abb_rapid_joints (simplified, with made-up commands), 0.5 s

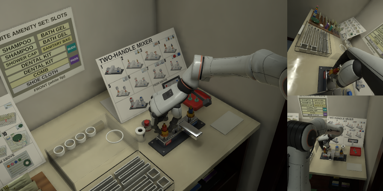R joints 11 15 107 28 61 -115, 609 26 89, 4 -3 -100, 49 87 0, 8, tips 21 48 176, 22 89 178, 10 64 89, -14 61 79, -31 59 72. Torso joints 408. Base. Camera -11 595 964, 61 -47 -64, -64 -76 -6
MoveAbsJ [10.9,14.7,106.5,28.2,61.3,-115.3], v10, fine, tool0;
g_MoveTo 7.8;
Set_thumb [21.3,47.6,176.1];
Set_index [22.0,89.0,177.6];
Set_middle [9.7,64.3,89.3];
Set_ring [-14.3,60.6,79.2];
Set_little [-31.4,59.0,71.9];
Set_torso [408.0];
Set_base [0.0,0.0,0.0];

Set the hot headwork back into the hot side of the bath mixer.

MoveAbsJ [11.6,17.8,102.6,26.0,66.0,-114.2], v40, fine, tool0;
g_MoveTo 0.0;
Set_thumb [23.9,65.4,170.7];
Set_index [24.5,70.8,171.9];
Set_middle [9.7,64.5,89.4];
Set_ring [-14.8,60.4,79.5];
Set_little [-30.9,59.0,71.8];
